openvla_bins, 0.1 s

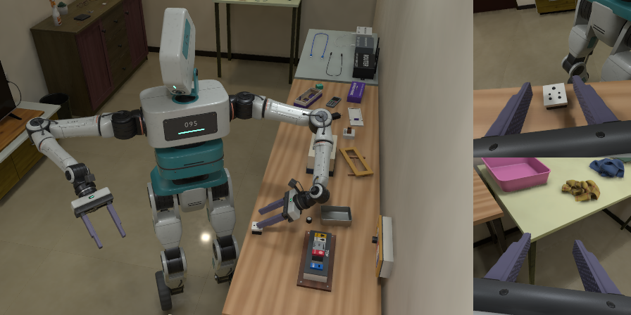R -410 266 1523, 51 83 -23, -80 36 -48, 70. L 97 238 1823, -80 41 44, 14 -58 80, 67. Base. Camera 1339, -2 -81 -59

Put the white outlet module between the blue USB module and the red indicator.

128 128 128 128 128 128 139 127 131 130 128 128 128 108 128 128 128
